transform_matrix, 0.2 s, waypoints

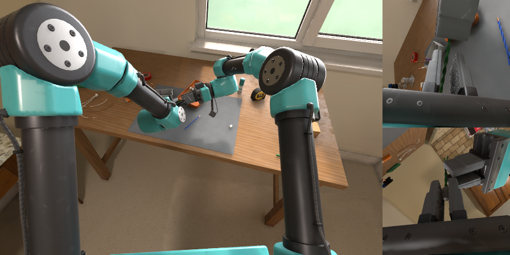R 679 -9 154, -18 96 -23, -90 -6 43, 11. L 659 37 150, 85 -34 -39, -49 -28 -83, 16. Camera 48 -4 696, 66 -3 -75, -5 -100 0
right matrix: -0.401 -0.899 -0.177 0.679 -0.282 -0.062 0.957 -0.009 -0.872 0.434 -0.228 0.154; gripper: 0.011
left matrix: -0.177 -0.488 0.855 0.659 -0.896 -0.279 -0.345 0.037 0.407 -0.827 -0.388 0.150; gripper: 0.016

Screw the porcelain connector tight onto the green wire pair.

right matrix: 0.410 -0.896 -0.168 0.679 -0.146 -0.247 0.958 -0.009 -0.900 -0.369 -0.233 0.155; gripper: 0.000
left matrix: -0.139 -0.619 0.773 0.661 -0.880 -0.281 -0.383 0.039 0.455 -0.733 -0.506 0.152
